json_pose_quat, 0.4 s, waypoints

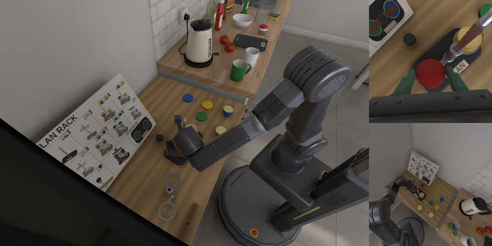R 399 409 77, 44 -18 -88, -37 -93 0, 64. Camera 76 671 757, 45 -42 -78, -67 -74 2
{"arm": {"position": [0.399, 0.409, 0.077], "rotation": [0.046, 0.951, -0.185, 0.243], "gripper": 0.064}}

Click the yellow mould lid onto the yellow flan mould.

{"arm": {"position": [0.394, 0.410, 0.088], "rotation": [0.047, 0.951, -0.184, 0.243], "gripper": 0.073}}
